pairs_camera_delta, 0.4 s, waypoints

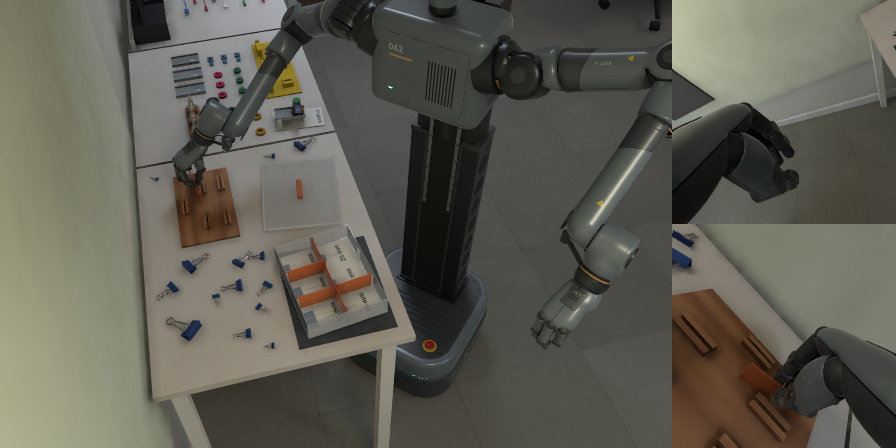R -415 -122 1919, 2 66 75, -88 37 -30, 0, tips 17 37 124, 24 53 125, 6 53 125, -13 40 67. L 421 214 1304, 2 66 75, 75 -51 43, 15, tips 17 -31 123, 25 -63 125, 6 -63 125, -13 -41 67. Base. Camera 1383, -3 -67 -74

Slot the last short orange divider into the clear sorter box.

R: position x=+0 y=-7 z=-7 thumb thumb_x=+4 thumb_y=+28 thumb_z=-13 index index_x=-1 index_y=-15 index_z=-7 middle middle_x=+0 middle_y=-12 middle_z=-8 ring ring_x=+0 ring_y=+0 ring_z=-5 | L: position x=+0 y=+0 z=+0 grip=+1 thumb thumb_x=+0 thumb_y=+0 thumb_z=+0 index index_x=+0 index_y=+0 index_z=+0 middle middle_x=+0 middle_y=+0 middle_z=+0 ring ring_x=+0 ring_y=+0 ring_z=+0 | base forward=+0 left=+0 turn_left=+0.0
